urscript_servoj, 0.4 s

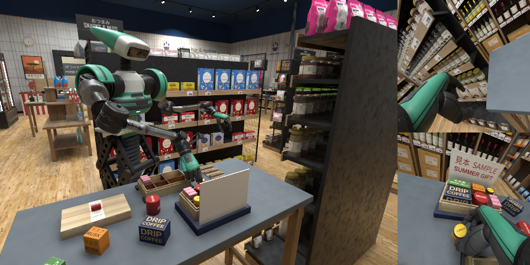R joints 71 27 -106 94 27 -78 142, 502 -69 58, 24 23 -94, 67 -75 -1, 25, tips 16 19 124, 15 74 125, 6 44 75, -10 40 66, -21 39 60. L joints -25 46 25 119 46 -44 6, 445 416 186, 35 0 -94, -94 2 -35, 27, tips 15 -18 125, 15 -76 126, 6 -43 74, -10 -40 66, -21 -39 59. Torso joints 391. Base. Camera 892 -828 518, -45 85 -26, 88 47 1
servoj([1.2370, 0.4632, -1.8539, 1.6469, 0.4790, -1.3700, 2.4826]) # right
rq_move(189) # right
set_thumb([0.016, 0.019, 0.124]) # right
set_index([0.015, 0.074, 0.125]) # right
set_middle([0.006, 0.044, 0.075]) # right
set_ring([-0.010, 0.040, 0.066]) # right
set_little([-0.021, 0.039, 0.060]) # right
servoj([-0.4407, 0.8010, 0.4315, 2.0755, 0.7967, -0.7625, 0.1099]) # left
rq_move(183) # left
set_thumb([0.015, -0.018, 0.125]) # left
set_index([0.015, -0.076, 0.126]) # left
set_middle([0.006, -0.043, 0.074]) # left
set_ring([-0.010, -0.040, 0.066]) # left
set_little([-0.021, -0.039, 0.059]) # left
set_torso([0.391])
set_base([0.000, 0.000, 0.0000])

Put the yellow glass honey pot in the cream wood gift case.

rq_move(210) # right
set_thumb([0.015, 0.023, 0.124]) # right
set_index([0.015, 0.069, 0.125]) # right
set_ring([-0.010, 0.040, 0.067]) # right
set_thumb([0.015, -0.017, 0.125]) # left
set_base([0.000, 0.000, 0.0002])
